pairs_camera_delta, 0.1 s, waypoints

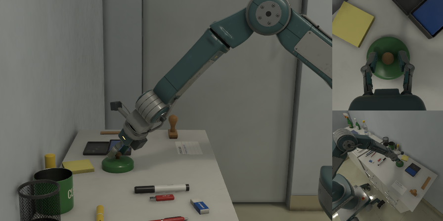R -135 118 1298, -50 64 58, 62 -20 76, 36. Base. Camera 482, 1 -97 -25

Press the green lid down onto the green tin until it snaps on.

position x=+0 y=+0 z=-1 rotation rx=+0.4 ry=-0.4 rz=-0.4 grip=-30 | base forward=+0 left=+0 turn_left=+0.0
